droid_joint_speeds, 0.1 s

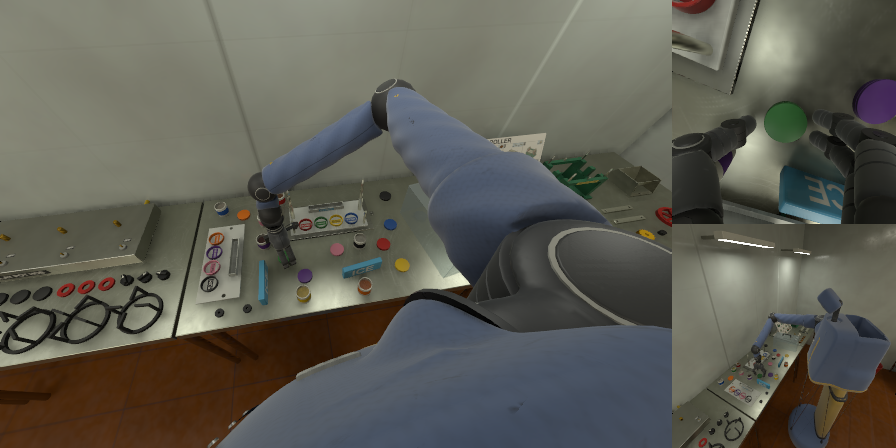R joints 81 29 -116 101 -62 -13 -19, 669 -115 29, 0 0 -100, -100 1 0, 69, tips 0 -47 176, 15 45 177, -15 45 178. Torso joints 930. Base. Head -30 52. Camera 123 -44 888, 53 -31 -79, -50 -86 0

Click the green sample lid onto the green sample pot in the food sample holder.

[0.03, -0.03, -0.09, -0.02, 0.08, 0.02, 0.01, 0.57, 0.000, 0.000, 0.000, 0.000, 0.000, 0.000, 0.000, 0.000, 0.000, -0.002, 0.000, 0.000, 0.00, 0.00, 0.00]
